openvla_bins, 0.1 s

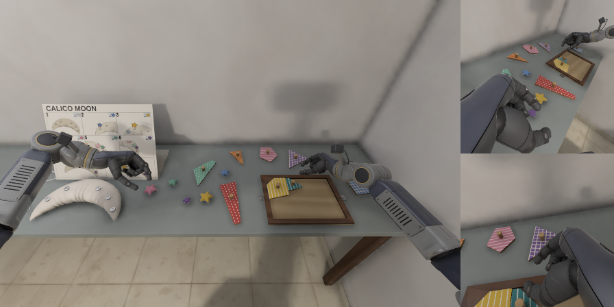R 282 56 727, -64 37 67, 37 -62 69, 17, tips 15 25 124, 15 69 126, 6 44 74, -10 40 66, -21 39 59. L -262 82 556, 62 78 7, -60 53 -60, 17, tips 15 -24 124, 15 -69 125, 6 -44 74, -10 -40 66, -22 -39 59. Base. Head 0 41. Camera 1360, 0 -75 -66

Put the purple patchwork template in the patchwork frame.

142 119 135 128 128 128 45 128 128 128 128 128 128 128 128 128 128 128 128 128 128 128 128 128 128 128 128 128 44 128 128 128 128 128 128 128 128 128 128 128 128 128 128 128 128 128 128 128 128
